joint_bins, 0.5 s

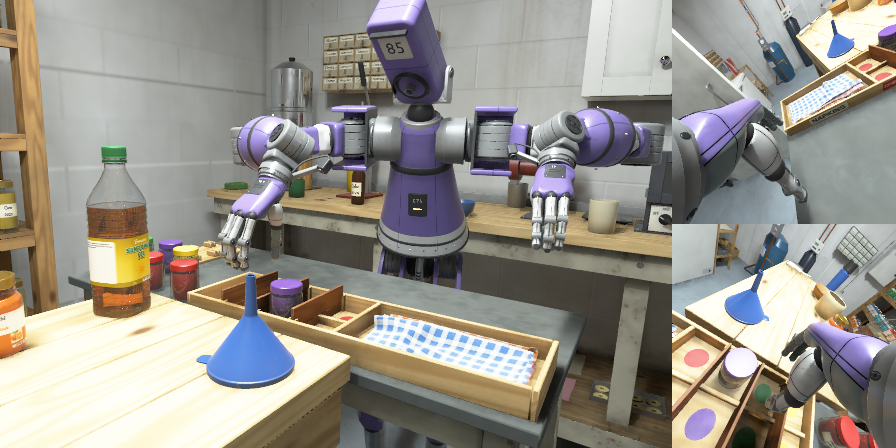R joints 111 41 -83 88 52 -76 67, 646 -200 121, 0 0 -100, 96 -29 0, 70, tips 15 5 124, 21 89 126, 3 89 125, -12 90 122. L joints 119 78 -88 126 62 -63 49, 492 268 162, 9 -1 -100, -99 11 -9, 96, tips 15 12 123, 21 -106 124, 4 -106 125, -12 -107 121. Torso joints 416. Base. Camera 1385 151 333, -94 -27 -18, -28 96 3

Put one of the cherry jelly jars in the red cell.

123 187 131 151 141 150 98 185 128 128 128 128 128 128 128 128 128 128 128 128 128 128 128 128 128 128 128 255 128 128 128 128 128 128 128 128 128 128 128 128 128 128 128 128
